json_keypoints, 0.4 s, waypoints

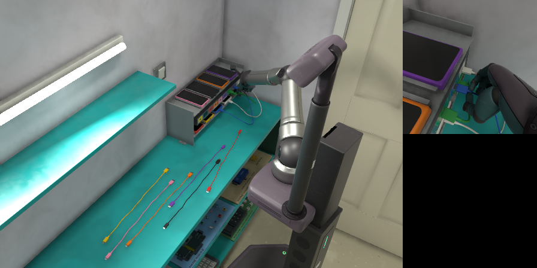R 670 -454 916, 44 7 -90, 16 -99 0, 0, tips 17 37 106, 19 56 107, 7 44 74, -10 40 66, -21 39 59. Base. Camera -438 1069 2165, 52 -57 -64, -73 -68 1
{"arm": {"points": [617.8, -461.7, 1023.7, 668.7, -443.6, 916.0, 671.8, -463.4, 916.1], "thumb": [17.4, 36.9, 106.0], "index": [18.6, 55.8, 107.4], "middle": [6.6, 43.6, 73.9], "ring": [-10.2, 40.0, 65.7], "little": [-21.2, 38.9, 59.4]}, "base": [0.0, 0.0, 0.000]}

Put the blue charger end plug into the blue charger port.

{"arm": {"points": [631.1, -455.4, 1028.1, 682.0, -437.4, 920.5, 685.1, -457.2, 920.5], "thumb": [17.0, 36.4, 106.4], "index": [18.3, 58.9, 108.5], "middle": [6.7, 43.6, 73.6], "ring": [-10.2, 39.9, 65.7], "little": [-21.4, 38.9, 59.3]}, "base": [0.0, -0.1, -0.001]}
